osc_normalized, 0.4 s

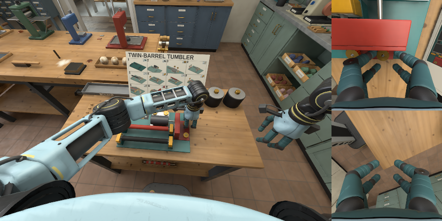R 328 -344 176, 1 0 -100, 88 -47 0, 30, tips 18 -23 131, 19 23 131, -19 23 131, -19 -23 131. L 451 -92 35, 0 0 -100, 100 0 0, 33, tips 19 22 131, 19 -27 132, -19 -22 131, -19 22 131. Base. Camera 125 0 582, 58 5 -81, 8 -100 0

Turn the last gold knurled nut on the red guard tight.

[0.003, 0.006, 0.001, 0.000, 0.000, 0.000, 0.47, 0.000, 0.000, 0.000, 0.000, 0.000, 0.000, 0.000, 0.000, 0.000, 0.000, 0.000, 0.000, -0.086, -0.204, -0.002, 0.000, 0.000, 0.000, 0.52, 0.000, 0.000, 0.000, 0.000, 0.000, 0.000, 0.000, 0.000, 0.000, 0.000, 0.000, 0.000, 0.000, 0.000, 0.000]
